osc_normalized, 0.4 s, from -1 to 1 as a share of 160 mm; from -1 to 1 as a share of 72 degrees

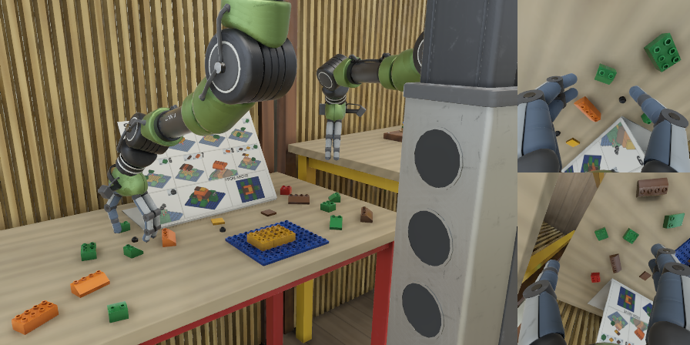R 589 -214 162, 0 0 -100, -80 60 0, 126, tips 0 -75 146, 12 74 147, -12 74 147. L 478 385 58, 0 -1 -100, 75 66 -1, 75, tips 0 46 145, 12 -45 146, -12 -45 146. Base. Camera -451 475 438, 88 -38 -27, -40 -92 -1

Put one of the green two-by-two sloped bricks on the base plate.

[0.000, 0.000, 0.000, 0.000, 0.000, 0.000, -1.00, 0.000, 0.000, 0.000, 0.000, 0.000, 0.000, 0.000, 0.000, 0.000, 0.005, 0.002, -0.003, 0.000, 0.000, 0.000, -0.19, 0.000, 0.000, 0.000, 0.000, 0.000, 0.000, 0.000, 0.000, 0.000, 0.000, 0.000, 0.000]
